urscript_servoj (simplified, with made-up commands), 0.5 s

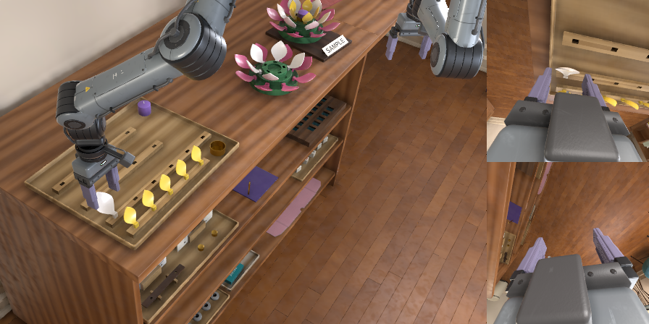R joints -26 -5 10 119 4 -92 -14, 273 -296 176, 0 0 -100, 0 -100 0, 94. L joints -55 17 51 73 -59 -28 56, -132 573 76, -6 -7 -100, 76 -65 0, 61. Torso joints 674. Base. Camera -1084 437 1071, 71 -14 -69, -14 -99 6
right: servoj([-0.4577, -0.0798, 0.1672, 2.0782, 0.0680, -1.6142, -0.2530])
right: rq_move(0)
left: servoj([-0.9555, 0.2998, 0.8837, 1.2724, -1.0287, -0.4810, 0.9736])
left: rq_move(89)
set_torso([0.674])
set_base([0.000, 0.000, 0.0000])

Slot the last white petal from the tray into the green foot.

left: servoj([-0.8921, 0.3229, 0.8295, 1.1481, -0.9504, -0.4586, 0.9000])
set_base([0.000, 0.000, 0.0001])
